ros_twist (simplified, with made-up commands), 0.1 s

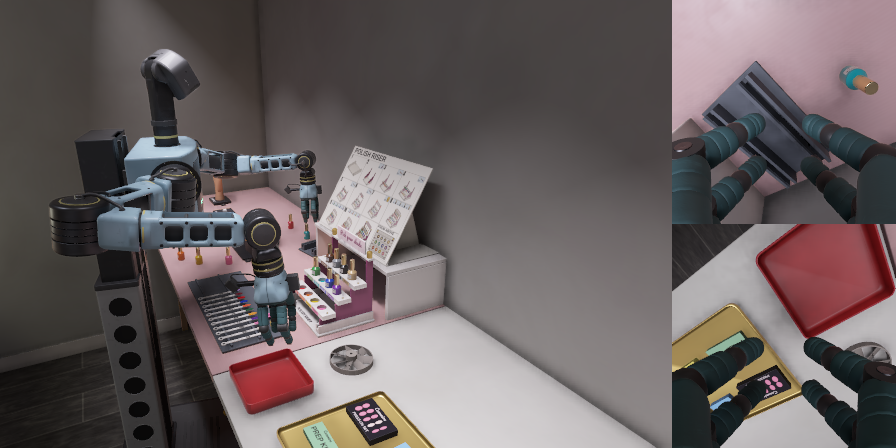R 265 -504 940, 12 -4 -99, 34 94 0, 28, tips 19 -22 131, 19 22 131, -19 22 131, -19 -22 131. L 508 352 881, 5 -3 -100, 33 94 -1, 26, tips 18 21 131, 19 -21 131, -19 -21 131, -19 21 131. Base. Camera 165 -1324 1458, 24 91 -33, 97 -26 -1

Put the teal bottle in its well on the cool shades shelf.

right_twist: {linear: {x: 0.000, y: 0.000, z: 0.000}, angular: {x: 0.00, y: 0.00, z: 0.00}}
right_gripper: {position: 0.028}
right_thumb: {thumb_x: 0.000, thumb_y: 0.000, thumb_z: 0.000}
right_index: {index_x: 0.000, index_y: 0.000, index_z: 0.000}
right_middle: {middle_x: 0.000, middle_y: 0.000, middle_z: 0.000}
right_ring: {ring_x: 0.000, ring_y: 0.000, ring_z: 0.000}
left_twist: {linear: {x: -0.017, y: 0.091, z: 0.003}, angular: {x: 0.01, y: 0.05, z: -0.09}}
left_gripper: {position: 0.025}
left_thumb: {thumb_x: 0.000, thumb_y: 0.000, thumb_z: 0.000}
left_index: {index_x: 0.000, index_y: 0.000, index_z: 0.000}
left_middle: {middle_x: 0.000, middle_y: 0.000, middle_z: 0.000}
left_ring: {ring_x: 0.000, ring_y: 0.000, ring_z: 0.000}
cmd_vel: {linear: {x: 0.000, y: 0.000}, angular: {z: 0.00}}
